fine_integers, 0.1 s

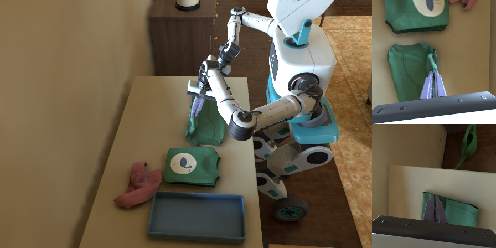R 464 -152 773, 57 0 -82, -82 -1 -57, 3. L 484 147 839, 27 1 -96, 96 2 27, 6. Base. Camera 394 1130 1790, 9 -69 -72, -100 -9 -5
46370,-15238,77320,-18800,18680,-5850,286,48370,14719,83941,20582,20942,2906,569,0,0,0

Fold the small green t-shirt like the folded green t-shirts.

46374,-15242,77314,-18796,18680,-5863,414,46468,14563,82903,20208,20566,3605,713,-9,2,0
